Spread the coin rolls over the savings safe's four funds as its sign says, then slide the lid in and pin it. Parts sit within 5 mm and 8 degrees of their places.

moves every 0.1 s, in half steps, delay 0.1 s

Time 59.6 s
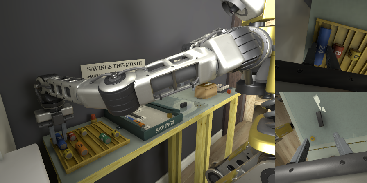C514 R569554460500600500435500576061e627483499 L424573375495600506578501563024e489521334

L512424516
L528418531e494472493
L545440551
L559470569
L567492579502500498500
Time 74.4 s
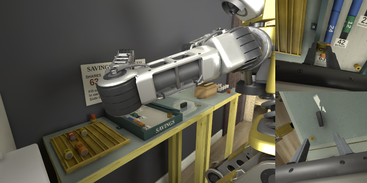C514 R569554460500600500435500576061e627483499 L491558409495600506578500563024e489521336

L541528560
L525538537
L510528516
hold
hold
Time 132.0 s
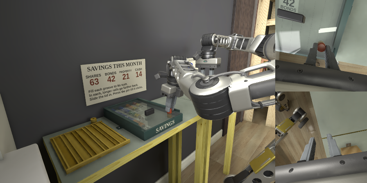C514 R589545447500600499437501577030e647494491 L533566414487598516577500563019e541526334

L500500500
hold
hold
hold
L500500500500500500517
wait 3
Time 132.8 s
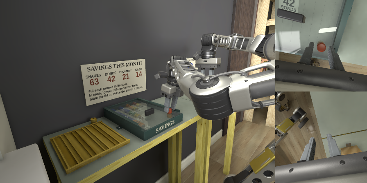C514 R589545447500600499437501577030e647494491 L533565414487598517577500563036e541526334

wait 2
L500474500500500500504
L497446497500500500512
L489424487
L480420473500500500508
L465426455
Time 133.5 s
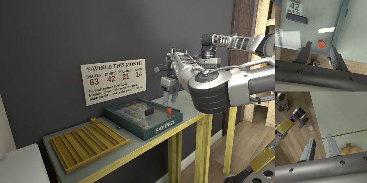C514 R589545447500600499437501577030e647494491 L531551411487598517577500563056e539520333

L457440445500500500504
L458454449e482464453
L468466462e485458460
L483480478
hold
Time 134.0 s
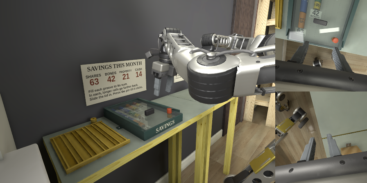C514 R589545447500600499437501577030e647494491 L522540400487598517577500563060e535511323

hold
hold
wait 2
L500502502
hold
hold
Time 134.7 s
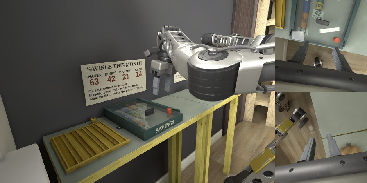C514 R589545447500600499437501577030e647494491 L522540400487598517577500563060e535511323

hold
hold
hold
hold
hold
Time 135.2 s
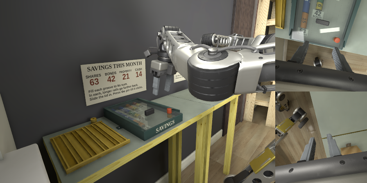C514 R589545447500600499437501577030e647494491 L522540400487598517577500563060e535511323

hold
hold
hold
hold
hold
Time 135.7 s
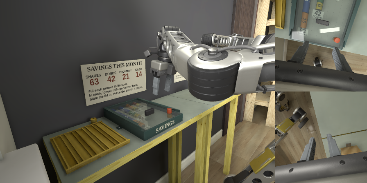C514 R589545447500600499437501577030e647494491 L522540400487598517577500563060e535511323

done
